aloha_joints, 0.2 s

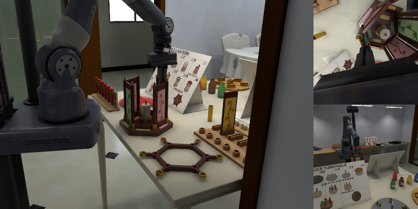R joints -31 33 94 0 52 -75, 425 218 188, 1 1 -100, -96 -27 -1, 5. Torso joints 541. Base. Camera 216 -892 483, 16 93 -33, 99 -16 1
[-0.537, 0.572, 1.646, 0.003, 0.914, -1.311, 0.04, 0.541, 0.000, 0.000, 0.000]

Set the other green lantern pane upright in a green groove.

[-0.537, 0.572, 1.644, 0.002, 0.917, -1.311, 0.20, 0.541, 0.000, 0.000, 0.000]
